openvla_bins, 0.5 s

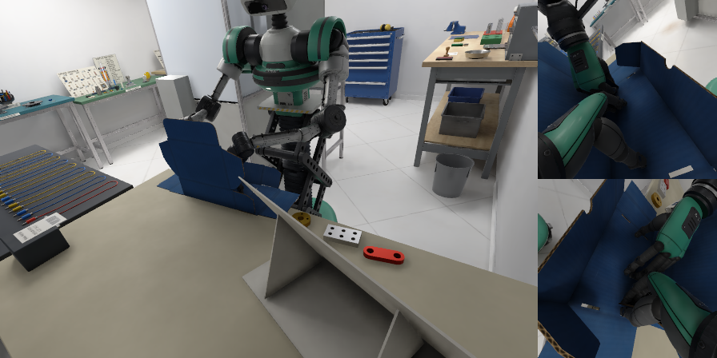R -262 21 1031, -22 83 52, 69 50 -52, 0, tips 13 38 124, 19 50 123, 4 50 125, -12 50 120, -27 48 109. L -146 38 981, 9 85 52, 89 17 -43, 96, tips 16 11 123, 21 -106 124, 4 -107 125, -13 -107 122, -28 -104 102. Base. Camera 1333, -11 -85 -51

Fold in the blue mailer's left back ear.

128 128 128 128 128 128 0 128 128 128 128 128 128 128 128 128 128 128 128 128 128 128 174 92 89 130 96 126 255 128 132 128 128 128 128 128 123 127 128 128 128 128 128 128 128 128 128
